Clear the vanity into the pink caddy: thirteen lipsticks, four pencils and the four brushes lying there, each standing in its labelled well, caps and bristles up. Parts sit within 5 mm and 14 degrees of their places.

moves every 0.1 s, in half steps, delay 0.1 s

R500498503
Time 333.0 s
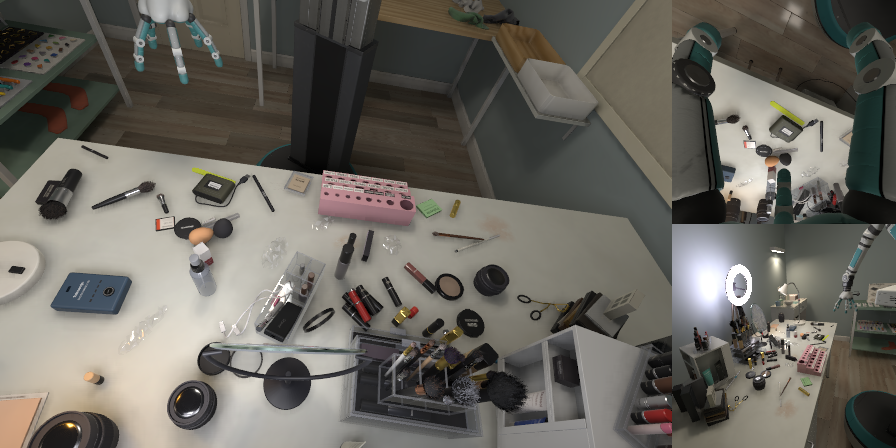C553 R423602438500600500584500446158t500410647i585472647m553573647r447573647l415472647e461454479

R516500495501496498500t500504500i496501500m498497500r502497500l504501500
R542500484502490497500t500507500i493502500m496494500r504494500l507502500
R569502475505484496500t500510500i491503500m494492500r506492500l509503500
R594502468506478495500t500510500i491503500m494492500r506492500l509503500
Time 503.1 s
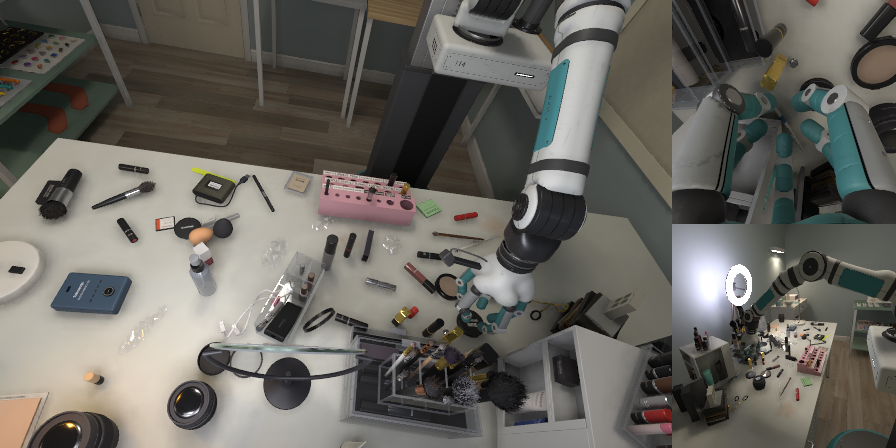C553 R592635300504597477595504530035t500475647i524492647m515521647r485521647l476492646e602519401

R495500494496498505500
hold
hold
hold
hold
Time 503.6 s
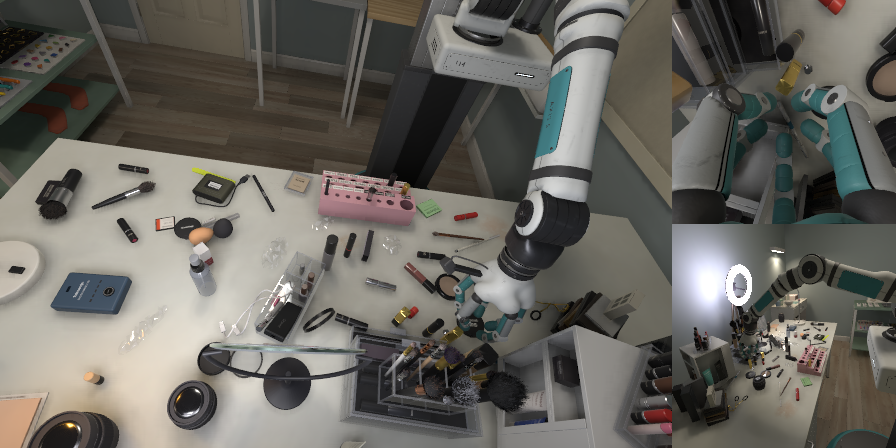C553 R591635298501597474594508532035t500475647i524492647m515521647r485521647l476492646e602521400

R498496503
hold
hold
R499498502
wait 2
R488516503500502500500
R478536503498504499500
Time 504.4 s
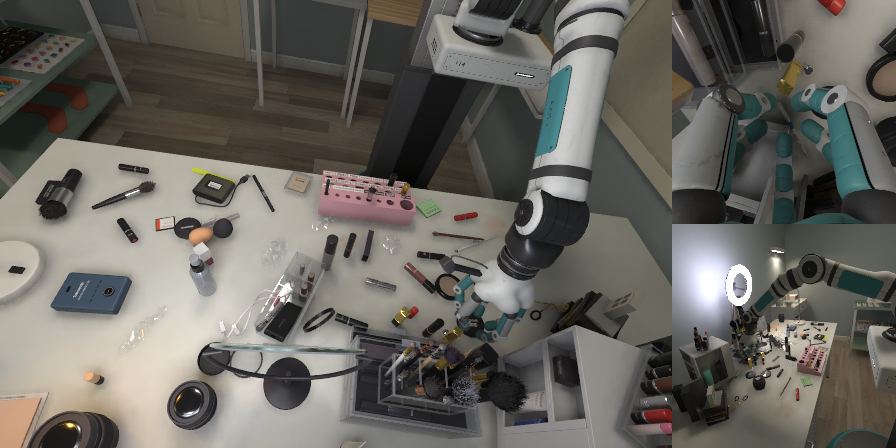C553 R590635298501597474594508532035t500475647i524492647m515521647r485521647l476492646e602521401

R480544500498504499500
R490542497
R495538494
R498532493
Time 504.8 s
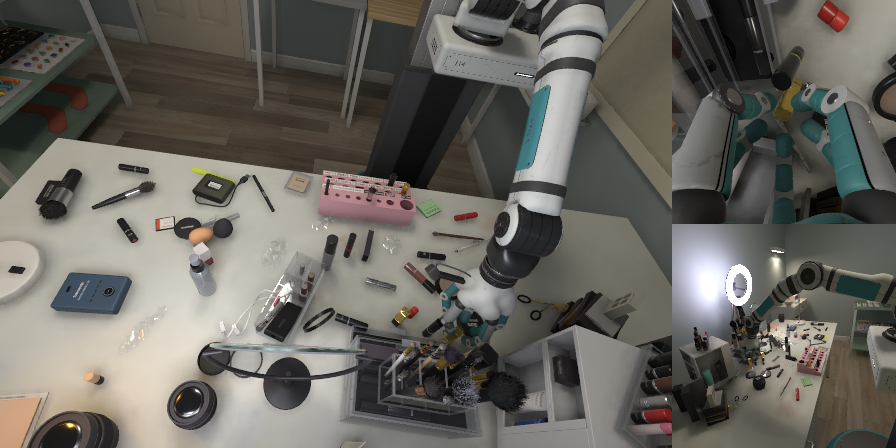C553 R587644297500597474595508530035t500475647i524492647m515521647r485521647l476492646e600528399

R500518497
hold
hold
Rt500502500i498501500m499499500r501499500l501501500
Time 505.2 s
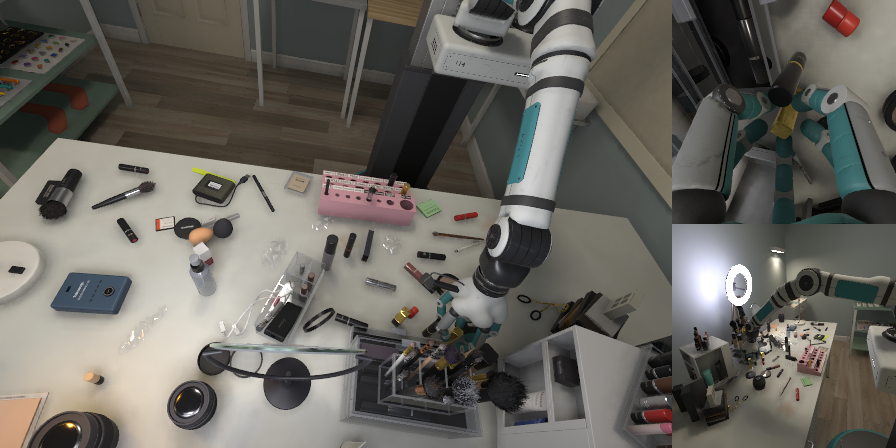C553 R587649296500597474595508530035t500475647i524492647m515521647r485521647l476492646e600532397

Rt500506500i495502500m497496500r503496500l504502500
hold
Rt500506500i495502500m497496500r503496500l505501500
Rt500506500i495502500m497496500r503496500l505501500
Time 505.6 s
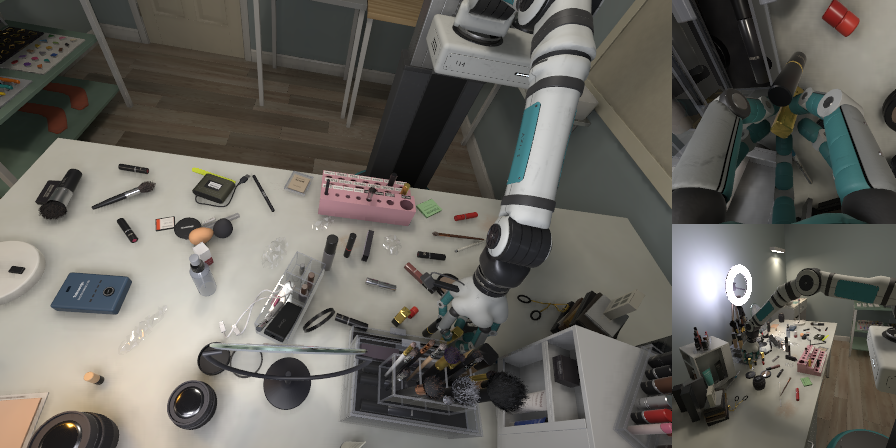C553 R587649296500597474595508530026t500480647i520494647m513518647r488517647l479494647e600532397

Rt500506500i495502500m497496500r503496500l505501500
Rt500506500i494502500m497496500r503496500l505502500
Rt500501500i494502500m500499500r503495500l505502500
Rt500500499i499500499r500499499l505502500
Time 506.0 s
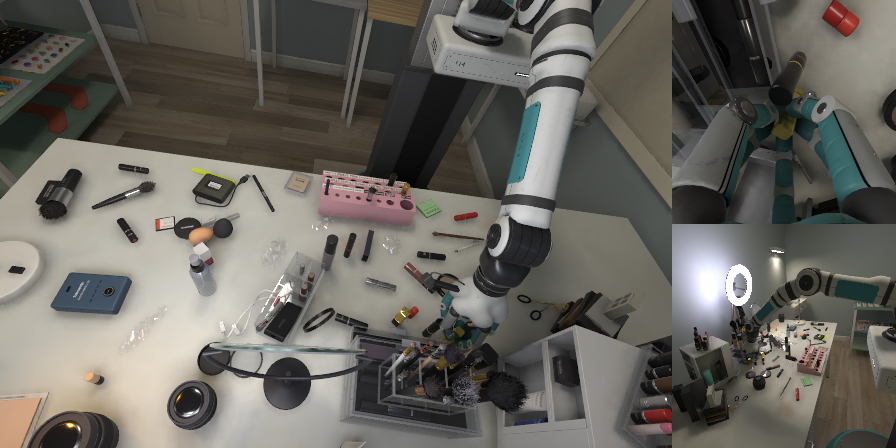C553 R587649296500596474595508530018t500485648i516495648m510515648r490514648l484495647e600532397

Rt500504498i496501498m498497498r502497498l502501499
Rt500509496i490503494m494492495r506492495l507502495
Rt500513494i484505491m491487492r509488492l512504492
Ri484505491m491487492r509487492
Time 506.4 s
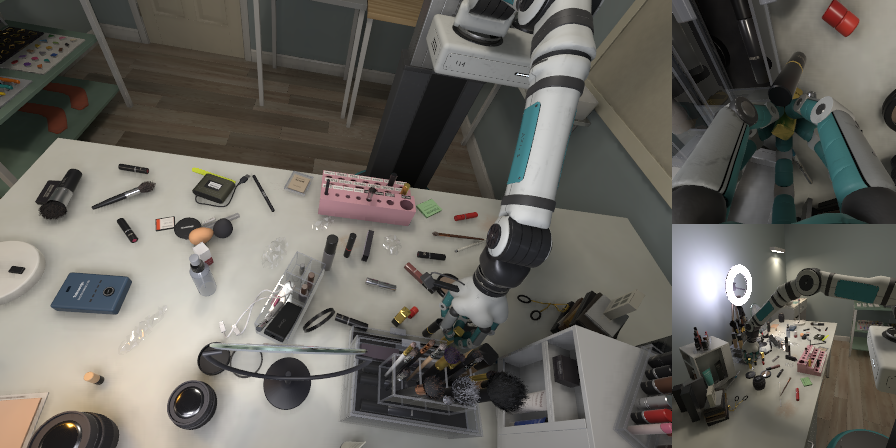C553 R587649296500597474595508530015t500487647i514496647m510514647r490514647l487496646e600532397

Rt500509495i487504493m493489494r508489493l509502495
hold
hold
R499482504
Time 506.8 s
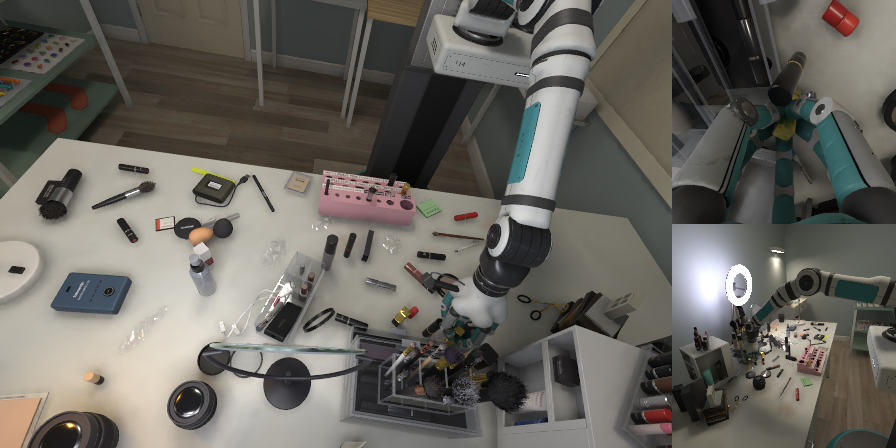C553 R587649296500597474595508530015t500487647i514496647m510514647r490513647l487496646e600532397

R497466508
R494454521
R491450538500502500500
R483442555500508500500
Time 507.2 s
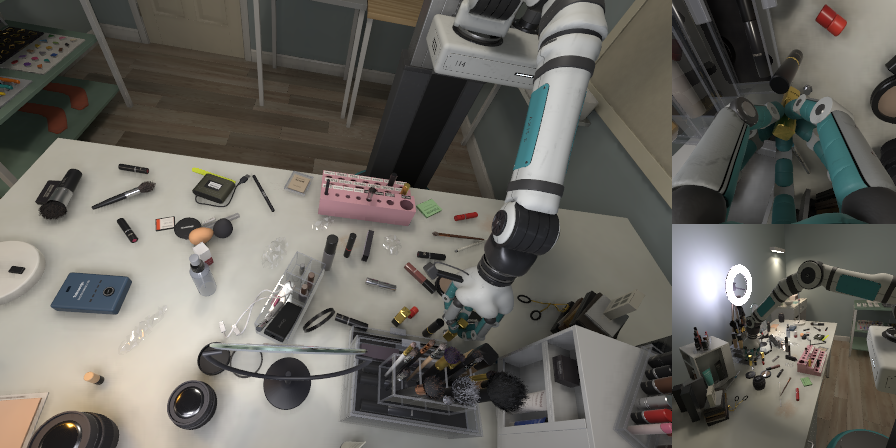C553 R586641299500596474595508530015t500487647i514496647m510514647r490513647l487496646e600526399

R476440572500516497500
R463444585500536493500
R452452594500560490500t500510495i486505492m492487492r509488492l510503494
R447460597497574488500t500512494i485506491m492486491r510487491l512504493
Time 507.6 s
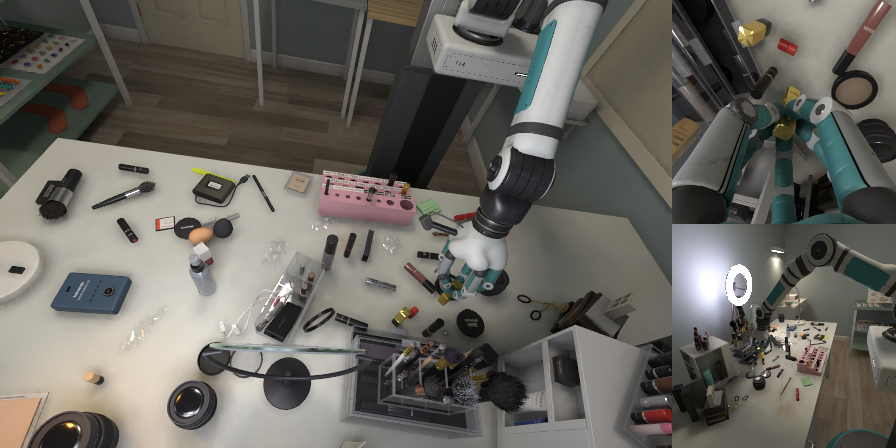C553 R579629316498596473599505509015t500487647i514496647m510514647r490513647l487496646e598507408

R445468599496582485500t500513493i483507490m491485490r511486490l513504492
R450474600496584485500
R455478599496584485500
R463482600495586484500
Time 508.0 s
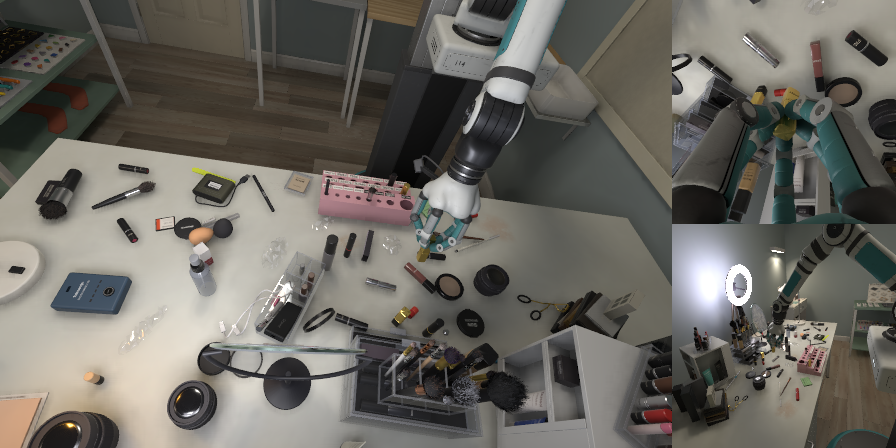C553 R568623338492596473586493449015t500487647i514496647m510514647r491513647l487496646e595491421

R468488599495586484500
R474494601498586483500
R481498601500586483500
R487506598506584485500
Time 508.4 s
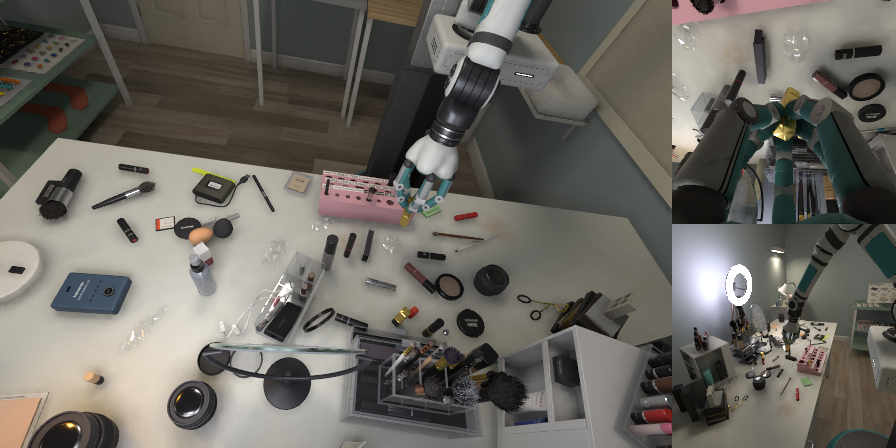C553 R561621360487596477535483408015t500487647i514496647m510514647r491513647l487496646e594482433

R489514592512582487500
R487522583519578492500
R484528578528572496500
R479530572527558498500
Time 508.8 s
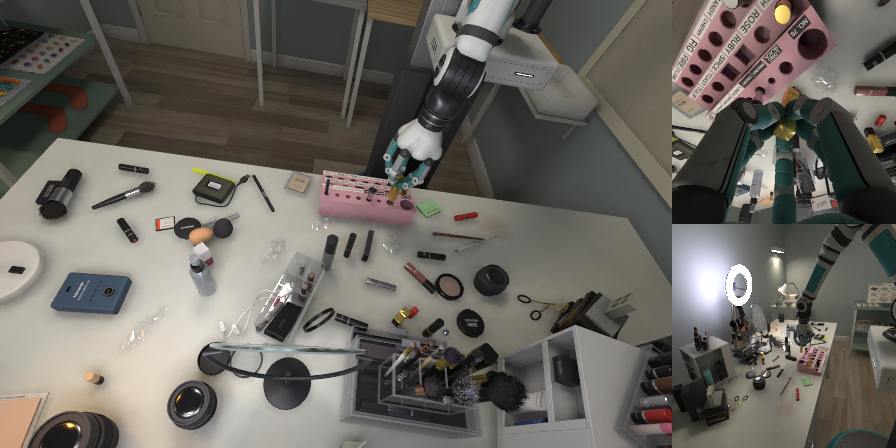C553 R558625380486599496475493404015t500487647i514496647m510514647r491513647l487496646e593480437

R469528564520540500500
R472526547512522501500t500510495i486506491m493487492r509489493l509502495
R485528524506508502500t500509495i487506492m494488493r509490493l507502496
R496520509502502501500
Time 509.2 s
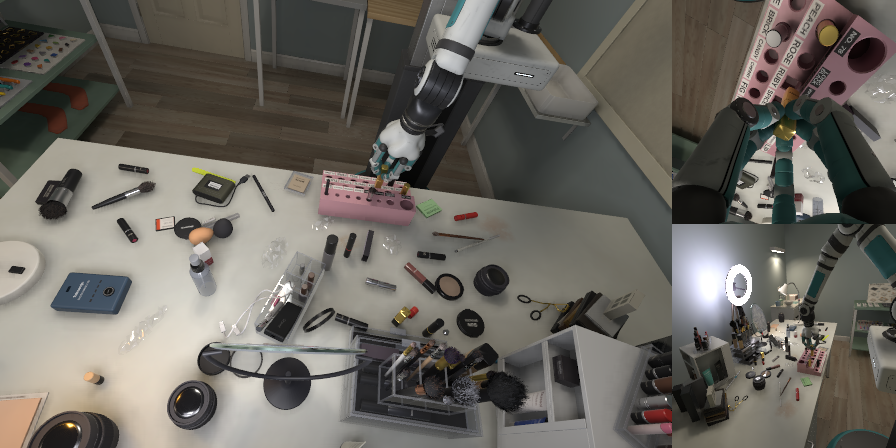C553 R552631392488598512450505413015t500487647i514496647m510514647r491513647l487496646e587484434

R499508504
hold
hold
hold
hold
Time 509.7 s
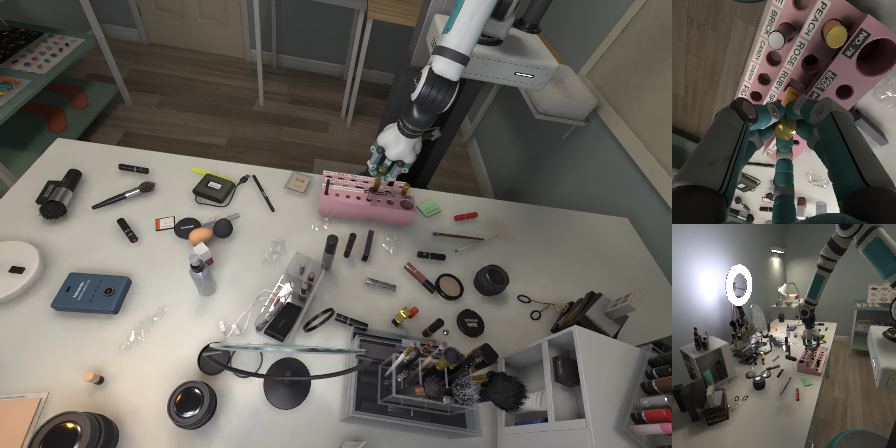C553 R552633393487598513450505413015t500487647i514496647m510514647r491514647l487496646e586485432

hold
R503498500
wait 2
R499500502
hold
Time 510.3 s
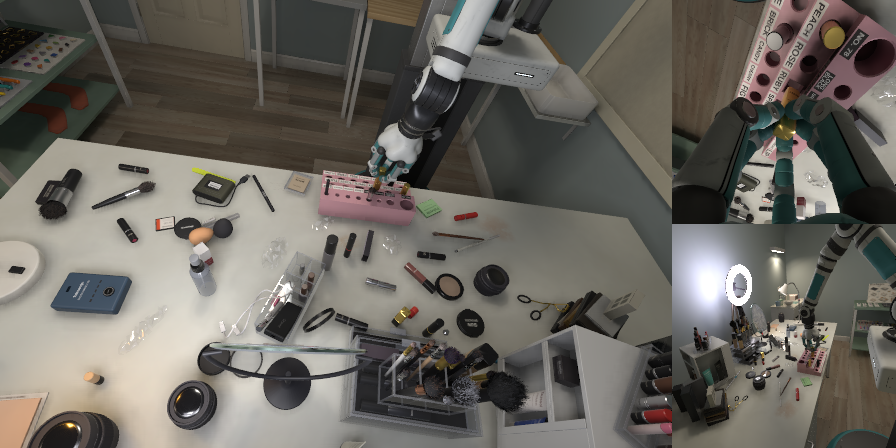C553 R552633392487598513450505413015t500487647i514496647m510514647r491514647l487496646e586485432

hold
R500508503496500499500
R499518504493500500500
R499520504
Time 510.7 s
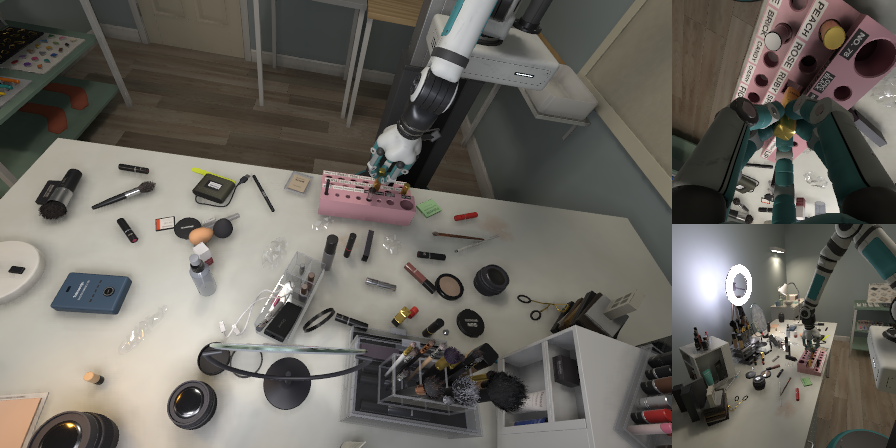C553 R552635393488599511450503413015t500487647i514496647m510514647r491514647l487496646e586486432

R499516502m493487493r508490494l507501497
R499516502
R499518502
R500520503
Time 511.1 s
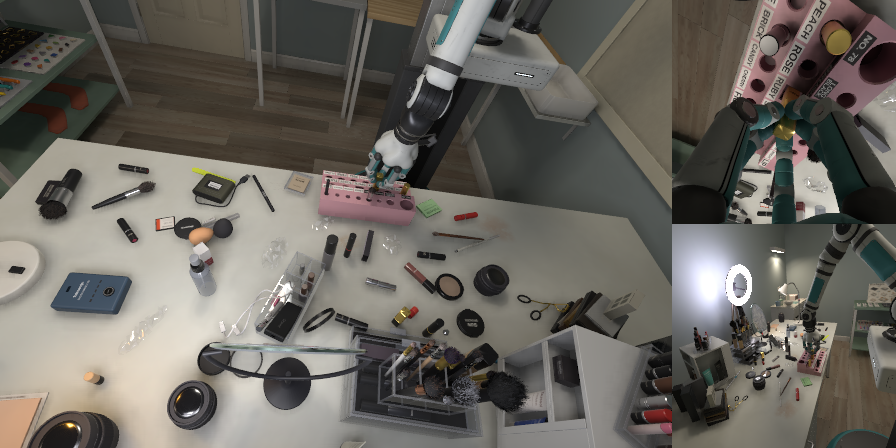C553 R552639393488599510450502413015t500487647i514496647m510514647r491514647l486496646e584488430

R500518503
R500512503i486507491m492487491r509489492l508502495
R500508503m492486491l509502495
Rt501510495
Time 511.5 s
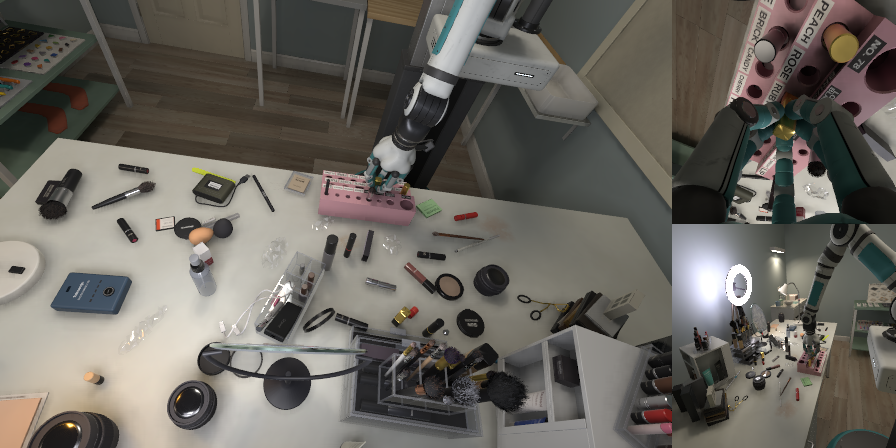C553 R552643393487599510450502413015t500487647i514496647m509514647r491513647l487496646e583491427

Ri485507491
Rt501511494i485507490r510488492l509502495
hold
Rt500508496i488506493m494489493r507491494l507502496
Rt500503499i496502498m498496498r503497498l502501499
Rt500499500i501500500m501500500r500501500l499500500
hold
Rt500499500m500500499r500501500
Rt500499500i501500500m500500499r499501500l499499500
Rt500497500i503499500m502502500r498502500l497499500
Rt500492499i507498499m504505500r496505499l493498500
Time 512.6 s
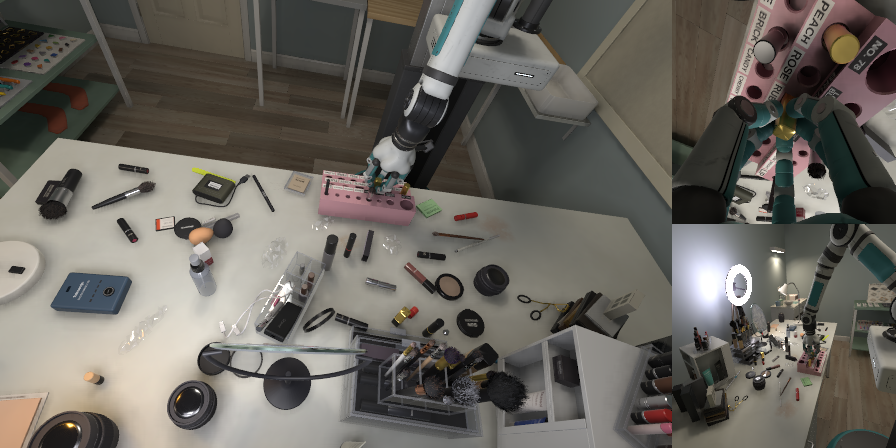C553 R552643393487599510450502413019t500485648i516495648m511516647r489515647l485495646e583491427

Rt500493499i506498499r497504499
Rt500496499i503499499m502502499r498502499l496499500
Rm501501500r500499500
Rr500499500
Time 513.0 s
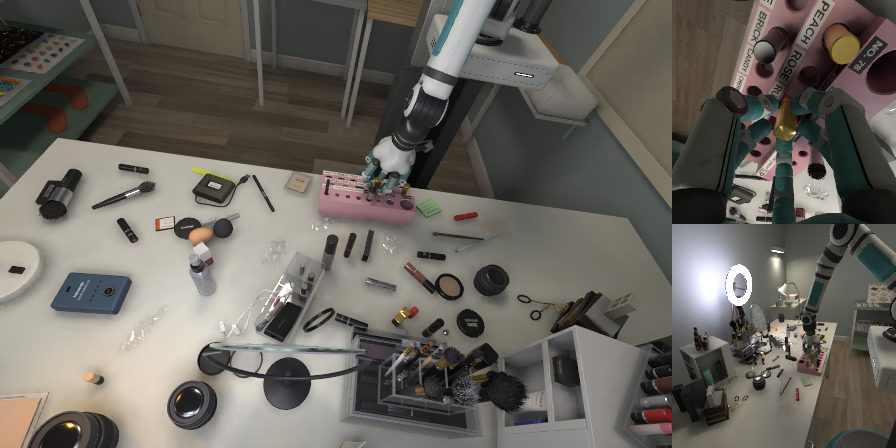C553 R552643393487599510450502413030t500477646i521493646m514519647r486518646l479493646e583491427

Rm499499500
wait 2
R501478498
R504458495
R511448486499500502500
R516446472t500498500i502499500m501502500r499502500l498499500
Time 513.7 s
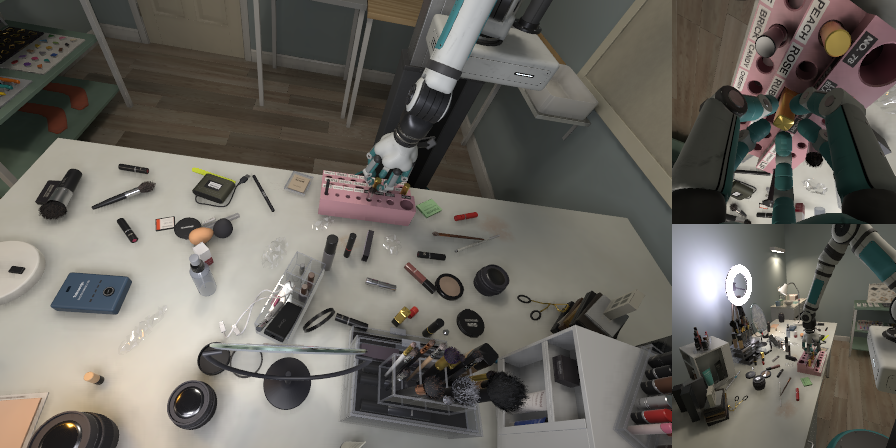C553 R552639392487599510450502413029t500478646i521493646m513518646r486518646l479493646e584488429

R514454455502498497500
R508466436505498494500
R505482414507496490500
R503496397508492486500
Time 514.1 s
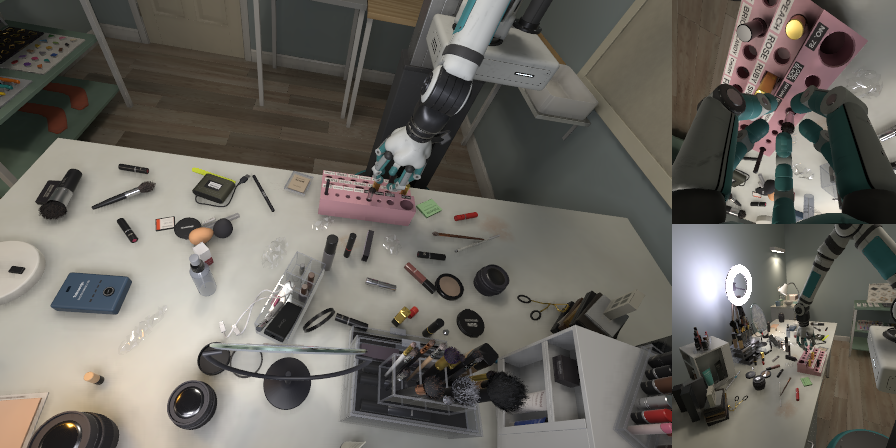C553 R555629382489599511451504413033t500476646i523493646m514520646r486520646l477493646e589486430

R504504388505490484500
R504508385502488484500
R503510387498486486500
R500510387494486491500
